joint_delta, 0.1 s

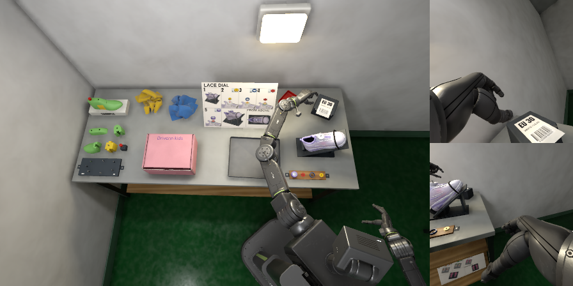R joints 43 50 -55 137 44 -61 81, 409 -34 118, -10 61 -79, 99 16 0, 81, tips 13 -11 103, 18 90 104, 3 89 105, -10 90 102, -24 88 86. L joints 46 63 -28 49 -39 37 126, 640 563 194, 68 -41 -61, -72 -21 -66, 19, tips 12 -17 105, 13 -61 105, 5 -36 63, -8 -34 56, -18 -33 50. Torso joints 661. Base. Camera -184 287 1389, 18 33 -93, 78 -62 -7

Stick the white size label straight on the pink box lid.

R508500503503509494502500t500500500i500500500m500500500r500500500l501500501 L503505499507494498511499t500500500i500500500m500500500r500500500l500500500 T479 B500500500
